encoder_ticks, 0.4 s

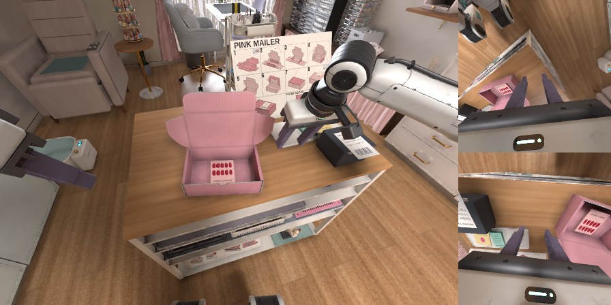R joints 76 47 -69 109 70 -91 50, 515 -201 809, 31 4 -95, -14 99 0, 55. L joints 77 71 -45 139 98 -103 51, 344 259 911, 30 -8 -95, 26 97 0, 40. Torso joints 214. Base. Head -3 48. Camera 148 -4 1182, 67 -4 -74, -5 -100 0
2912,2583,1259,3287,2845,1011,2616,55,2924,2859,1538,3631,3165,873,2632,40,214,0,0,2048,2014,2594

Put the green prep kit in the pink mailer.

2923,2582,1275,3064,2874,1066,2353,55,2925,2858,1538,3631,3165,871,2633,40,214,0,0,2048,2014,2594
